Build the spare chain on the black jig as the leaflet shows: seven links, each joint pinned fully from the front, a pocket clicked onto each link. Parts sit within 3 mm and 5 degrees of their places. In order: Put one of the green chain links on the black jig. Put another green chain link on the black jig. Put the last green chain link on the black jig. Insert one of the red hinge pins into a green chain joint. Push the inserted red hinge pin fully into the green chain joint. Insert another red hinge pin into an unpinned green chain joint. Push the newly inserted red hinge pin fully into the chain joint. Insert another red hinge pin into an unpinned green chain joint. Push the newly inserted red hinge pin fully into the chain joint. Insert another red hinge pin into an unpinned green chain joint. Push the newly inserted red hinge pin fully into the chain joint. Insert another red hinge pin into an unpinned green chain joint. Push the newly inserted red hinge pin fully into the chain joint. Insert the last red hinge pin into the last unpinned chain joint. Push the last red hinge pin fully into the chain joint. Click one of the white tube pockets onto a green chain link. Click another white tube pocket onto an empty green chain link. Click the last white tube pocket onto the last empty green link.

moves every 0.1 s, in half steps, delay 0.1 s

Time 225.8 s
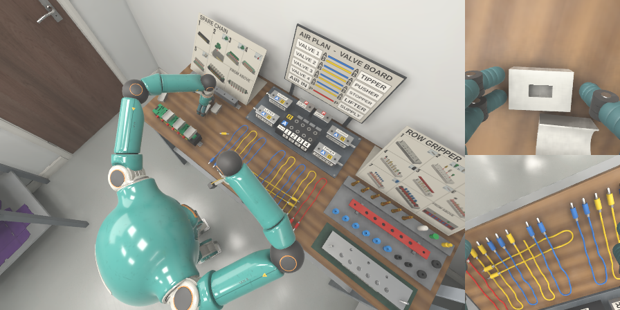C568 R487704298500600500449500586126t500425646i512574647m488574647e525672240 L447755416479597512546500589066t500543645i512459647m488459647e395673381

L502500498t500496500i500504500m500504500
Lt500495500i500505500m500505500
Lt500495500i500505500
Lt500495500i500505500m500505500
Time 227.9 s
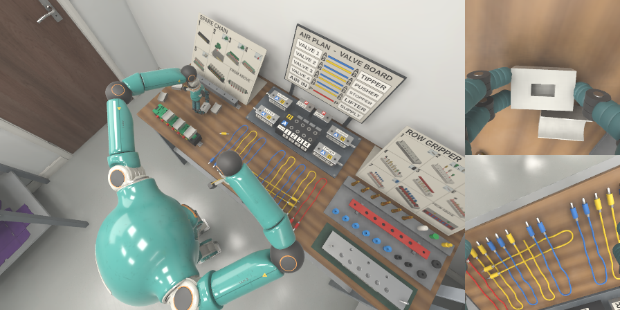C568 R487704298500600500449500586126t500425646i512574647m488574647e525672240 L445753417517598491546500589052t500535645i512466647m488466647e374677382

L490500506482500469500
L490500506484500470500
L488500506485500468500
L488502506485500468500
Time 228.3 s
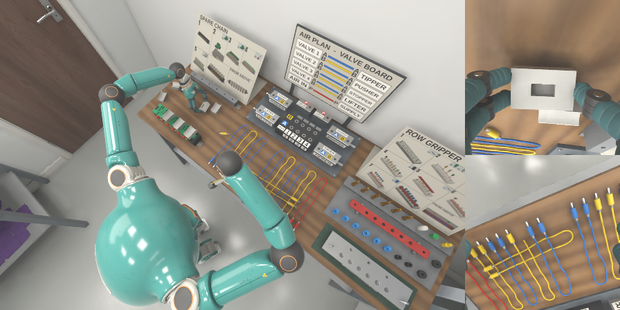C568 R487704298500600500449500586126t500425646i512574647m488574647e525672240 L443753418540589479546500589052t500535645i512466647m488466647e367680381

L488502506484500470500
L491504504484500470500
L491504504484498470500
L490504506484498472500
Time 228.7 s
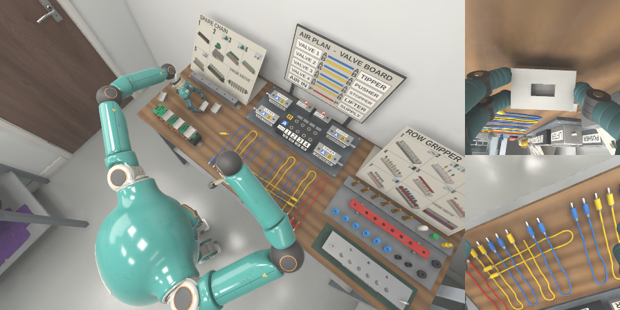C568 R487704298500600500449500586126t500425646i512574647m488574647e525672240 L441753419557577470546500589052t500535645i512466647m488466647e365681381

L495502505490500481500
hold
hold
L500498498
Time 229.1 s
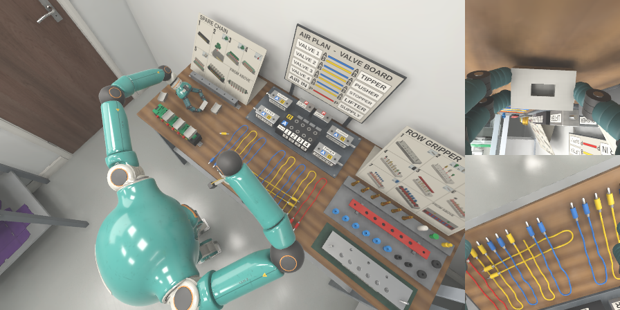C568 R487704298500600500449500586126t500425646i512574647m488574647e525672240 L441753419565568466546501589052t500535645i512466647m488466647e367681382

hold
Lt500494499i500504499m500504499
Lt500498500i500501500m500501500
L500498500t500501500i500499500m500499500
Lt500502500i500498500m500498500
Lt500503500i500497500m500497500
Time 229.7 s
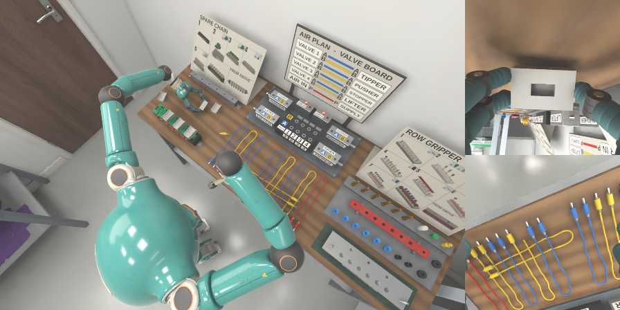C568 R487704298500600500449500586126t500425646i512574647m488574647e525672240 L441753419565568466546501589054t500536646i512465647m488465647e366681382

Lt500504500i500496500m500496500
Lt500511500i500489500m500488500
Lt500512500i500487500m500487500
Li500490500
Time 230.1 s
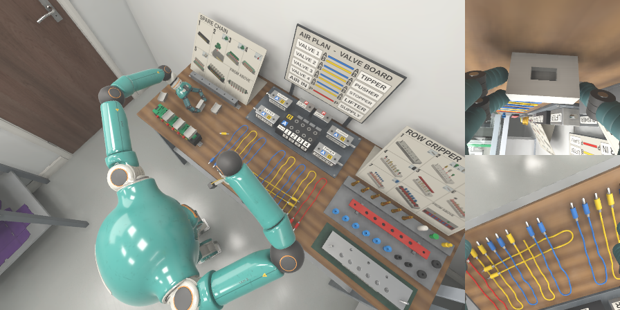C568 R487704298500600500449500586126t500425646i512574647m488574647e525672240 L441753419565568466546501589069t500544646i512458647m488457647e366681382

hold
hold
hold
L500472500
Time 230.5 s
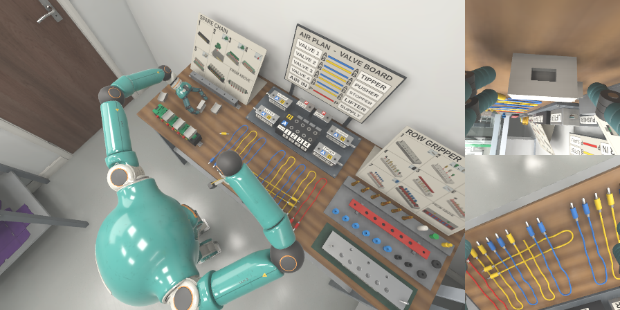C568 R487704298500600500449500586126t500425646i512574647m488574647e525672240 L441753419565568466546501589082t500550646i512451647m488450647e366681382

L500450500504502501500
L498458500522518503500
L498476500539536507500
L498488502547546509500
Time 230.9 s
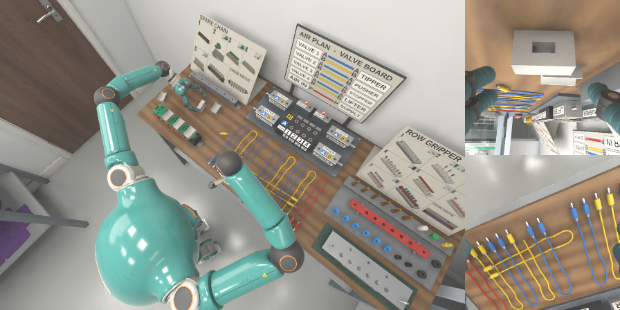C568 R486704298500600500449500586126t500425646i512574647m488574647e525672240 L440745419560573468554491583083t500550646i512450647m488450647e361681380

L495494503549550511500
L495496503546552512500
L495498503544554514500
L496498501541556517500
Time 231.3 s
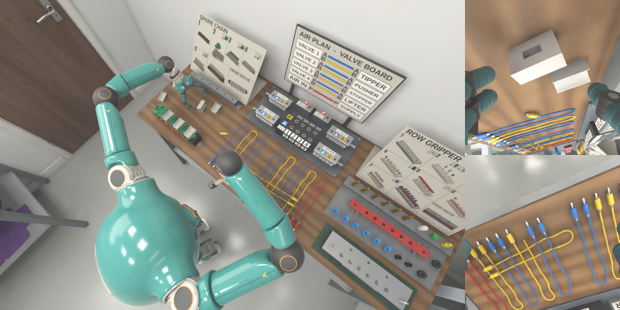C568 R487704298500600500449500586126t500425646i512574647m488574647e525672240 L439744420545586476579474555083t500550646i512450647m488450647e362681380

L498498502537558519500
L498498502532560520500
L495500503530562521500
L495500503528562523500
